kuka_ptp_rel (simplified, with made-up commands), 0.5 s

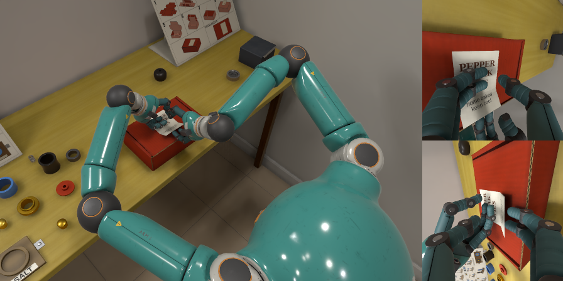R joints 134 47 -89 119 -128 87 106, 563 -4 115, 80 2 -60, -60 -1 -80, 40, tips 0 -28 145, 12 31 147, -12 27 147. L joints 110 48 -58 75 -73 71 -38, 626 -8 98, 9 -62 -78, 1 -78 62, 16, tips 0 17 145, 12 -16 147, -12 -15 146. Torso joints 365. Base. Camera 10 410 883, 43 -46 -78, -68 -73 5

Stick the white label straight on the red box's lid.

R: PTP_REL {A1 0.41, A2 -0.09, A3 0.70, A4 2.22, A5 0.72, A6 1.88, A7 1.48}
R: GRIP(37.8)
R: SET_index({index_x 0.0, index_y -4.3, index_z -1.1})
L: GRIP(26.4)
L: SET_index({index_x 0.0, index_y -0.9, index_z -0.2})
L: SET_middle({middle_x 0.0, middle_y -1.1, middle_z 0.0})
